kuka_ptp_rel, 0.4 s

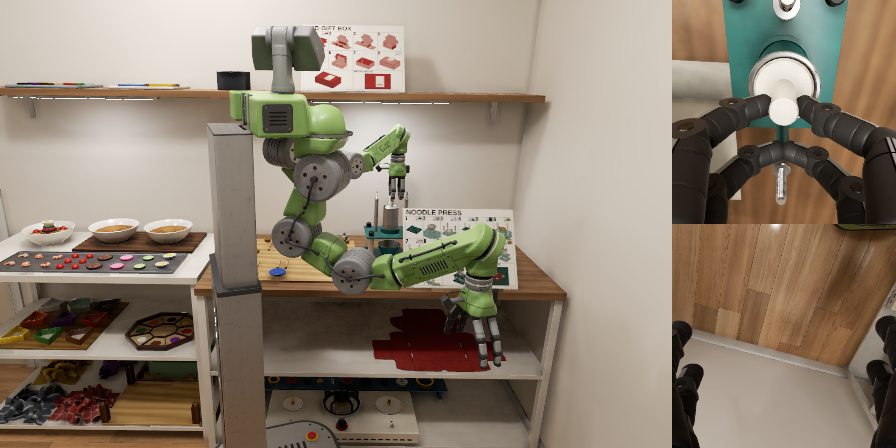R joints 37 -24 75 66 109 161 -19, 379 -423 926, 0 0 -100, 0 100 0, 126, tips 18 -74 147, 18 74 147, -18 74 147, -18 -74 147. L joints 27 44 48 20 123 144 -12, 600 466 1048, 1 0 -100, 29 96 0, 13, tips 18 14 145, 18 -15 146, -18 -5 142, -18 5 142. Torso joints 716. Base. Camera -233 -1230 1522, 31 90 -30, 95 -32 1

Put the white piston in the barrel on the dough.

L: PTP_REL {A1 -0.03, A2 -2.18, A3 -2.21, A4 3.14, A5 1.97, A6 -2.59, A7 2.01}
L: GRIP(0.0)
